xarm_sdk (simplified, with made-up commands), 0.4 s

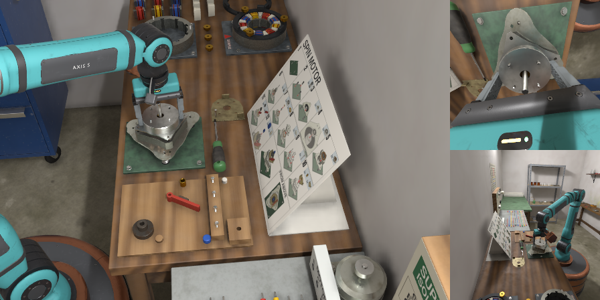R 518 117 895, 0 0 -100, -97 25 0, 96. Camera 233 -841 1801, 30 62 -73, 89 -46 -1
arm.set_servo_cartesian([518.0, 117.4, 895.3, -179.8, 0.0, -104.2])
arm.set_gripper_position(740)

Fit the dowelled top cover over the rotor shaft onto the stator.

arm.set_servo_cartesian([517.8, 117.1, 893.0, -179.8, 0.0, -104.2])
arm.set_gripper_position(662)
